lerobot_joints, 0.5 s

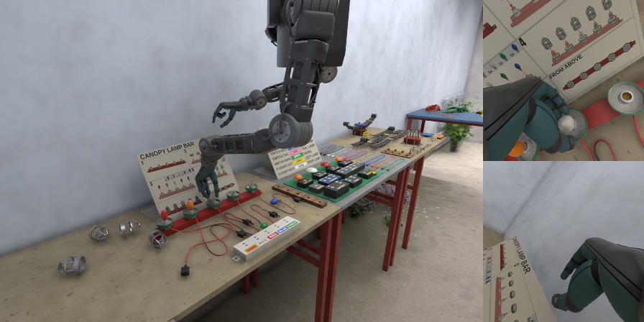R joints -59 23 7 135 -4 -2 22, 318 -273 327, 57 10 -81, 80 15 58, 16, tips 15 25 125, 15 69 126, 7 44 74, -10 40 66. L joints 6 7 -47 80 9 -62 0, 346 -5 84, -25 24 -94, -67 66 35, 35, tips 15 -22 124, 24 -72 125, 6 -71 125, -10 -40 66. Torso joints 670. Base. Camera 269 1057 588, -4 -95 -32, -100 5 -2
{"right_j1.pos": -59.5, "right_j2.pos": 22.6, "right_j3.pos": 7.3, "right_j4.pos": 134.5, "right_j5.pos": -3.6, "right_j6.pos": -2.4, "right_j7.pos": 21.7, "right_grip.pos": 17, "right_thumb_x.pos": 14.9, "right_thumb_y.pos": 24.9, "right_thumb_z.pos": 124.6, "right_index_x.pos": 15.0, "right_index_y.pos": 68.7, "right_index_z.pos": 125.6, "right_middle_x.pos": 6.7, "right_middle_y.pos": 43.6, "right_middle_z.pos": 73.9, "right_ring_x.pos": -10.0, "right_ring_y.pos": 40.3, "right_ring_z.pos": 66.2, "left_j1.pos": 5.7, "left_j2.pos": 6.7, "left_j3.pos": -47.0, "left_j4.pos": 79.5, "left_j5.pos": 9.0, "left_j6.pos": -62.0, "left_j7.pos": 0.5, "left_grip.pos": 37, "left_thumb_x.pos": 14.8, "left_thumb_y.pos": -21.6, "left_thumb_z.pos": 124.4, "left_index_x.pos": 23.8, "left_index_y.pos": -72.0, "left_index_z.pos": 125.1, "left_middle_x.pos": 6.2, "left_middle_y.pos": -71.5, "left_middle_z.pos": 124.8, "left_ring_x.pos": -9.8, "left_ring_y.pos": -39.9, "left_ring_z.pos": 65.6, "t1.pos": 670.2, "forward.pos": 0.0, "left.pos": 0.0, "turn_left.pos": 0.0}

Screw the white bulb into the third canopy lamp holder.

{"right_j1.pos": -59.5, "right_j2.pos": 22.6, "right_j3.pos": 7.3, "right_j4.pos": 134.5, "right_j5.pos": -3.6, "right_j6.pos": -2.4, "right_j7.pos": 21.7, "right_grip.pos": 17, "right_thumb_x.pos": 14.9, "right_thumb_y.pos": 24.5, "right_thumb_z.pos": 124.3, "right_index_x.pos": 15.0, "right_index_y.pos": 68.4, "right_index_z.pos": 125.1, "right_middle_x.pos": 6.6, "right_middle_y.pos": 43.6, "right_middle_z.pos": 73.7, "right_ring_x.pos": -10.0, "right_ring_y.pos": 40.3, "right_ring_z.pos": 66.3, "left_j1.pos": 5.6, "left_j2.pos": 6.6, "left_j3.pos": -47.0, "left_j4.pos": 79.7, "left_j5.pos": 8.7, "left_j6.pos": -62.1, "left_j7.pos": 0.9, "left_grip.pos": 27, "left_thumb_x.pos": 14.8, "left_thumb_y.pos": -26.6, "left_thumb_z.pos": 124.4, "left_index_x.pos": 23.8, "left_index_y.pos": -68.0, "left_index_z.pos": 125.1, "left_middle_x.pos": 6.2, "left_middle_y.pos": -67.5, "left_middle_z.pos": 124.8, "left_ring_x.pos": -9.8, "left_ring_y.pos": -39.9, "left_ring_z.pos": 65.7, "t1.pos": 670.2, "forward.pos": 0.1, "left.pos": 0.1, "turn_left.pos": 0.0}
